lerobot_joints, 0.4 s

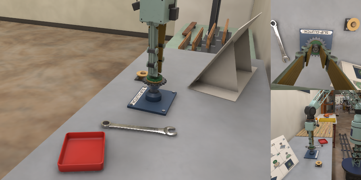R joints -46 54 80 0 46 -128, 676 660 133, 0 0 -100, 11 99 0, 29. Torso joints 229. Camera 874 -124 457, -29 84 -46, 94 33 2
{"j1.pos": -45.6, "j2.pos": 54.0, "j3.pos": 79.7, "j4.pos": 0.0, "j5.pos": 46.3, "j6.pos": -127.9, "grip.pos": 17, "t1.pos": 229.3}

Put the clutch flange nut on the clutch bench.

{"j1.pos": -45.6, "j2.pos": 54.0, "j3.pos": 79.8, "j4.pos": 0.1, "j5.pos": 46.3, "j6.pos": -89.4, "grip.pos": 17, "t1.pos": 229.3}
